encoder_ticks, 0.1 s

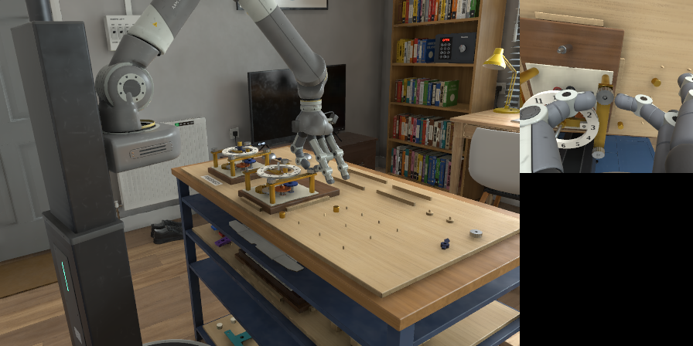R joints 8 34 -24 114 11 42 40, 491 -235 108, 0 0 -100, -14 -99 0, 25, tips 0 -26 158, 30 106 170, 0 22 160, -30 109 169. Torso joints 835. Base. Camera -375 -1000 461, 63 72 -30, 74 -67 -5
2144,2438,1776,3345,2178,2527,2506,25,0,-26,158,30,106,170,0,22,160,-30,109,169,835,0,0,2048

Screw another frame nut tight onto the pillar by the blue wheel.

2215,2424,1862,3342,2100,2515,2249,24,0,-25,158,30,119,161,0,22,160,-30,120,161,835,0,0,2048
